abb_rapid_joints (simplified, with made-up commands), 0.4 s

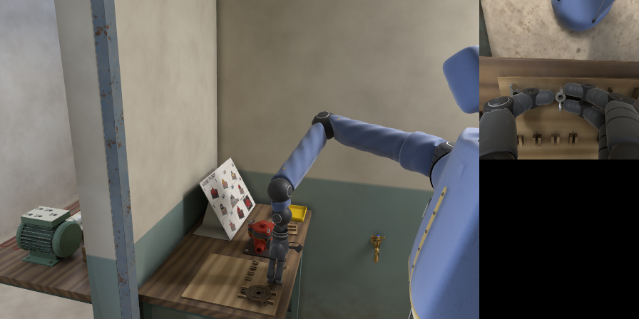R joints 95 39 -118 120 -64 -8 75, 607 -166 11, 0 5 -100, -6 100 5, 14, tips 0 -20 159, 15 17 160, -15 17 160. Torso joints 735. Base. Camera 295 1045 882, 35 -89 -30, -93 -37 1
MoveAbsJ [95.1,39.2,-117.8,120.5,-63.9,-8.4,74.5], v10, fine, tool0;
g_MoveTo 14.2;
Set_thumb [0.0,-19.6,158.6];
Set_index [15.2,17.1,160.0];
Set_middle [-15.2,17.3,160.0];
Set_torso [734.8];
Set_base [0.0,0.0,0.0];

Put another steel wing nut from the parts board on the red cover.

g_MoveTo 6.4;
Set_thumb [0.0,-18.9,158.7];
Set_index [15.2,9.2,160.1];
Set_middle [-15.2,13.7,160.1];
